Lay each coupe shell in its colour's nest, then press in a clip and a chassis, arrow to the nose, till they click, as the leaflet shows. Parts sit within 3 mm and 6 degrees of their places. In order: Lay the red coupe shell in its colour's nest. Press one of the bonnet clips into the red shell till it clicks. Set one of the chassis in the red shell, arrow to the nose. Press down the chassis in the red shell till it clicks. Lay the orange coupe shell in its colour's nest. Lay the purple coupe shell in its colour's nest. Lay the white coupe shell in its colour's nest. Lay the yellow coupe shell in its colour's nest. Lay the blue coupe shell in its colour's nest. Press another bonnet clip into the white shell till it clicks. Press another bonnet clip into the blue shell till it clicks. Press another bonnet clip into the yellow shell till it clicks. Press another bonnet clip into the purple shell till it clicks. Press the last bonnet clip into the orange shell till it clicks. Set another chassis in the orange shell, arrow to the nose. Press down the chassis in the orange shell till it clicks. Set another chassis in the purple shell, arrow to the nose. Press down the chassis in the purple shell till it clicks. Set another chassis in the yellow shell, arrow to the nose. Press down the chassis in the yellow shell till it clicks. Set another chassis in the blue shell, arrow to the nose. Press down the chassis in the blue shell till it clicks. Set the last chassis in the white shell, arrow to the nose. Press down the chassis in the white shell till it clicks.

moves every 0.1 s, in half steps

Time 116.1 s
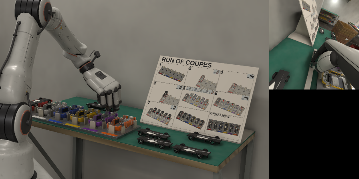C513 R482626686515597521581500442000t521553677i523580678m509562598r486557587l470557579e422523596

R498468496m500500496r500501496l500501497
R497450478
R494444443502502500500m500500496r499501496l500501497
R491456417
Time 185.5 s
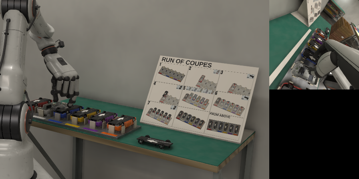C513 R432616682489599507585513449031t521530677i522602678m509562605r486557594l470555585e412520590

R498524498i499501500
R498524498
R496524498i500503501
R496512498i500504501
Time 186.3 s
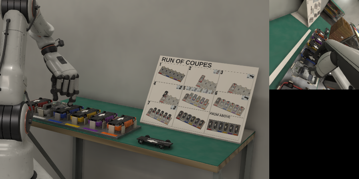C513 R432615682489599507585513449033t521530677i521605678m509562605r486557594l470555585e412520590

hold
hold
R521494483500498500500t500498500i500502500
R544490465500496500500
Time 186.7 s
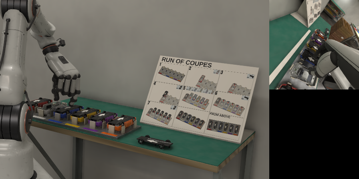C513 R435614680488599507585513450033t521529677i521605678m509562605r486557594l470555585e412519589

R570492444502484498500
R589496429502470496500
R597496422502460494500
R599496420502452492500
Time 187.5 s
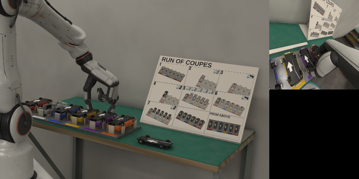C513 R476614648491600504598508515035t521528677i521606678m509562605r486557594l470555585e410513549

R578498437503452490500
R563498448503462490500
R555498455501466492500
R553498457500468494500
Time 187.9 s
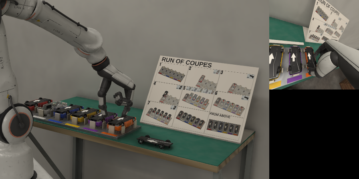C513 R488614639494600503591504541035t521528677i521606678m509562605r486557594l470555585e403514543

R549496461500472494500
R544498463500476494500
R544498465500476496500
R544500465500476496500
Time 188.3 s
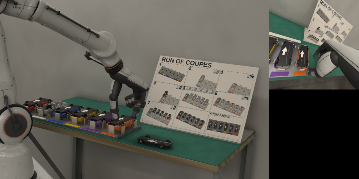C513 R499614630497600502579502561035t521528677i521606678m509562605r486557594l470555585e401514545

R546498465500476496500
R549498461500476496500
R551498459500476496500
R551500459500474496500
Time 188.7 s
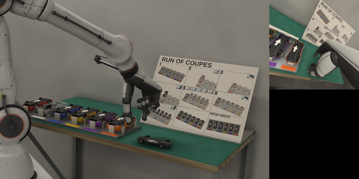C513 R510613622499600502566500575035t521528677i521606678m509562605r486557594l470555585e405513551

R559504454500472496500
R570516444498472498500
R568530446498474498500
R542542467498484498500
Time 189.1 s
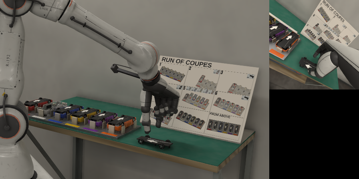C513 R524618611500600501550499586035t521528677i521606678m509562605r486557594l470555585e418513556

R515540487500494498500
R500522496
hold
hold
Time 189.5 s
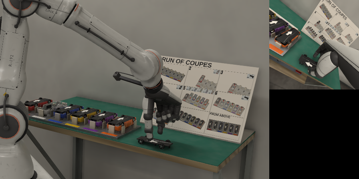C513 R525622610501600501549499587035t521528677i521606678m509562605r486557594l470555585e423513557

hold
hold
R498498502
hold
hold
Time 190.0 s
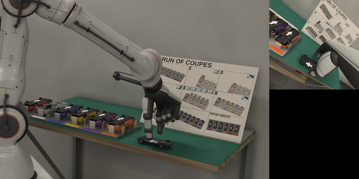C513 R525622611501600501549499587035t521528677i521606678m509562605r486557594l470555585e422513557

hold
R500510500
R498520498500502500500
R498524498
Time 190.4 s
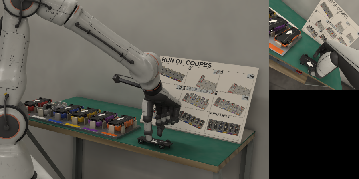C513 R525625611501600501550499587035t521528677i521606678m509562605r486557594l470555585e423513557

R498522498500502500500
R498520500
R500514500
hold
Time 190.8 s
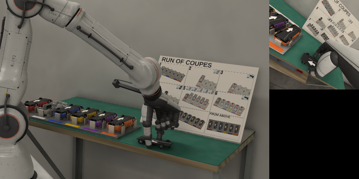C513 R525629611500600501550499586035t521528677i521606678m509562605r486557594l470555585e425513558

R500500498
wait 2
Rt501504500i500496500
Rt501509500i500490500
Rt500513500i500487500
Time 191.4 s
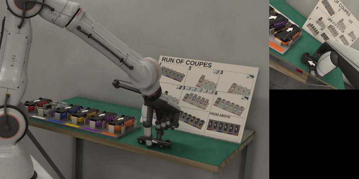C513 R525629611501600501550499586027t522533677i522600679m509562605r486557594l470555585e425513558

Rt500504499i500495499
Rt500508498i501492498m500500497r500501497l501501497
Rt501513496i502486496m500500495r500500496l501501496
Rt501515497r500500496
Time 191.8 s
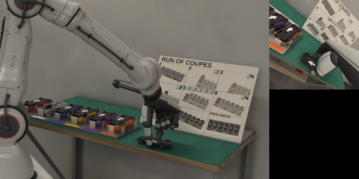C513 R525629611501600501550499586025t521534676i522599678m509562601r486557590l470556581e425514558

Rt501516497i501485497m500500495r500500496l501501496
R498494500m500500496r500500496
R498474500m500500496r500500496l500501497
R496450502500502500500m500500496r499501496l500500497
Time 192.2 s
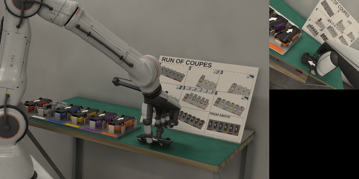C513 R525625611501600501551499586025t521535676i521599678m509562596r486557586l470558577e424513557

R477428515500510500500m500500496r499501496l500501497
R456422531500520500500m500500496r500501496l500501497
R441444542500524500500m500501496r500501497l500501497
R437476546500526500500
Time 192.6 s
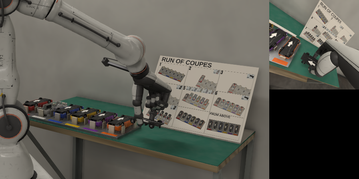C513 R515613618501600501563499578025t521535676i521599678m509563591r486558581l469559573e409513553

R437496546498524502500m500501498r499502498l500501498
R441498542500522502500
R450498537500522502500
R452498535500522502500
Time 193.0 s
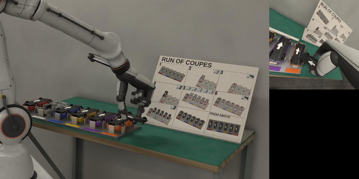C513 R503612627501600500575500566025t521535676i521599678m509564589r486560580l469560572e401514547

R452498535500522500500
R452498535502522500500
R454500533502522502500
R454500535500524502500
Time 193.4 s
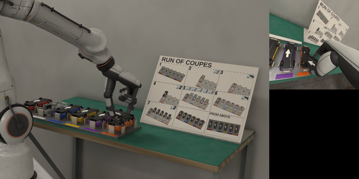C513 R492612634500600500585499552025t521535676i521599678m509564589r486560580l469560572e400515541

R454500535500524500500
R447500541500528500500
R437500546500534502500
R428498554500540502500
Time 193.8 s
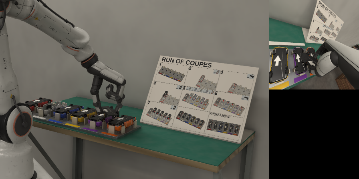C513 R480612644501600501595499530025t521535676i521599678m509564589r486560580l469560572e405514540

R418500561500544502500
R409500570498548502500
R403502574498550502500
R401502574498550504500
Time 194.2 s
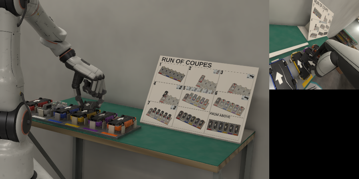C513 R460612659503600501600497494025t521535676i521599678m509564589r486560580l469560572e413513556

R403504572498546504500
R403504572500542506500
R401502570500540506500
R401502570500536506500
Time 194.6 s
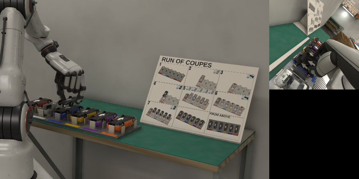C513 R438612675503600500593497462025t521535676i521599678m509564589r486560580l469560572e412516581

R406504568500528504500
R414506563500520504500
R437512546500510506500
R462516528
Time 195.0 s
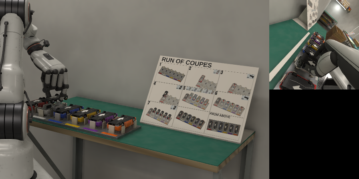C513 R422614687503600499587497451025t521535676i521599678m509564589r486560580l469560572e406525599

R483512513
hold
hold
hold
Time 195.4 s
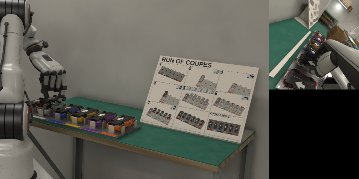C513 R421615688501600499587499451025t521535676i521599678m509564589r486560580l469560572e405526601

Rt500515497i503484496r500501499
hold
R502498498
hold
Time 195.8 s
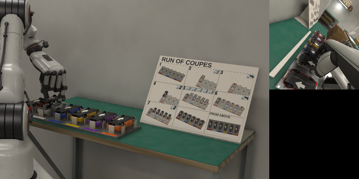C513 R421615688501600500587499451026t521534676i522599678m509564589r486561579l469560572e405526600

hold
hold
R500506498500504500500
R502512498500506500500
R502516498
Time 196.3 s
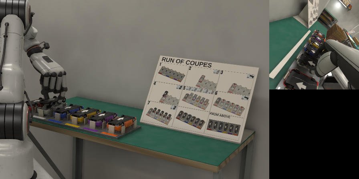C513 R421617688501600500586499449026t521534676i522599678m509564589r486561579l469560572e405526601

R502514498500502500500
R500510498
R500508498
hold
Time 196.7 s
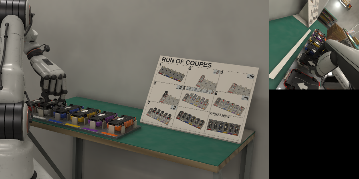C513 R421619688501600499586499448026t521534676i522599678m509564589r486561579l469560572e405527602

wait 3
Rt501508499i501493499
Rt500501500i500499500
Rt500499500i500501500
Rt500499500i500501500
Rt500498500i500502500
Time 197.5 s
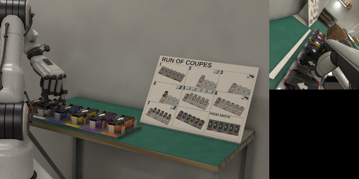C513 R421619688500600500586499448029t520532677i522601678m509564589r486561579l469560572e405527602

Rt500498500i500502500
Rt500498500
hold
R500492498
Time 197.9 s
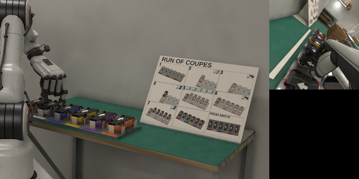C513 R421619688501600499586499448032t520530677i522602678m509564589r486561579l469560572e405527602

R498478500502500502500m500499507r500500504l501498505
R488470505505500508500t501500500m500497510r500498505l500498504
R473476514509502515500m500498511r500497509l501497508
R467486518511500517500m500500508r500499504l500499505
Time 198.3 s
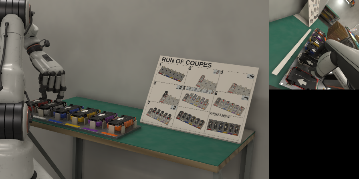C513 R418614690495600503585506448030t521530677i522603678m509561599r486558585l469557577e406526601

R473498514507500512500m500501505r500500503l500500504
R483502509505500508500r500500503l501500502
Rm500500502l501500502
Rr500500503l501500502
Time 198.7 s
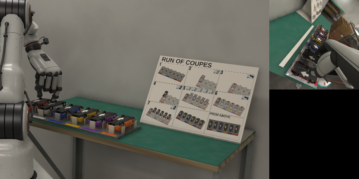C513 R413615692488599507585513449031t521530677i522603678m509562604r486558590l469556582e406526600

Rr500500503l500500502
hold
R500504496r500499502l501499501
R500510496l501499501
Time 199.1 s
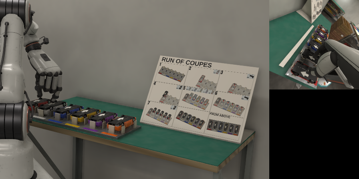C513 R413615692488599507585514449031t521530677i522603678m509561605r486558593l469556584e406525600

R500514496
R500516498
R500520498i499501500
R500524498i499502500
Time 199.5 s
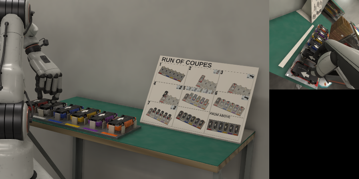C513 R413617692489599507585513449030t521530677i522601677m509561605r486557593l470555584e406526600

R498524498
R498524498i500504501
R498512498i500505502
R496492498i500506502
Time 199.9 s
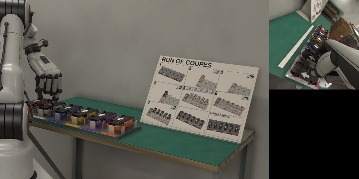C513 R414617692490599507585512448029t521530677i521600677m509561605r486557593l470555584e405526601

R498484498i499506502
R500486498
Ri500499500
Ri500497499
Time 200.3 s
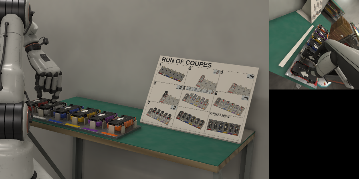C513 R413615692488599507585514449032t521530677i521606679m509561605r486557593l470555584e406525600

hold
R502488498t500495500i500503500
R502472498t500490500i500510500
R504448504t500485500i500515500
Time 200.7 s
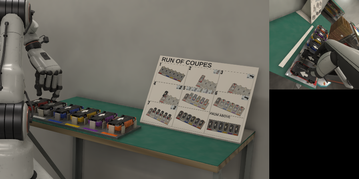C513 R413612692488599507585514449038t521525677i521608678m509561605r486557594l470555584e406525599

R507428512t500485500i500514500
R516424525
R524432540
R525450542t500499500
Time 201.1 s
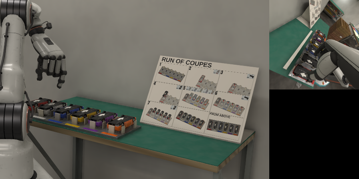C513 R416597697488599507585514449059t521511677i521622678m509561605r486557594l470555584e407527603

R522470535
R515484521
R505494508
hold
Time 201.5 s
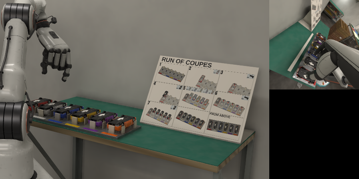C513 R419592703488599507585514448060t521511677i521622678m509561605r486557594l470555584e407531608

hold
R500498498
hold
hold
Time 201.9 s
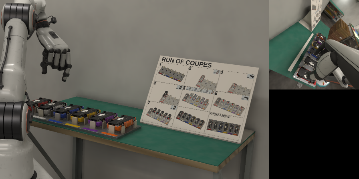C513 R419592703488599507585514449060t521511677i521622678m509561605r486557594l470555584e407531608

hold
hold
hold
hold
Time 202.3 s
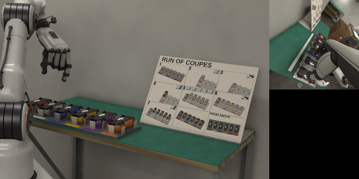C513 R419592703488599507585514449060t521511677i521622678m509561605r486557594l470555584e407531608

done
